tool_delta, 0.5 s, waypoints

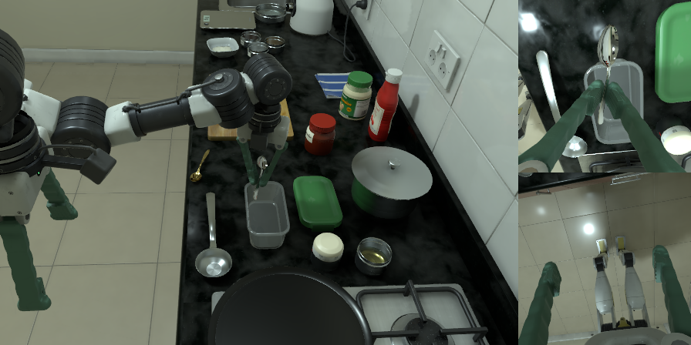R -235 462 351, 0 100 0, 8 0 -100, 124. L 39 668 733, 0 100 0, 98 0 -22, 4. Camera 765, 4 66 75, 100 -6 0

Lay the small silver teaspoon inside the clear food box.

R500500500 L444532500500499466497
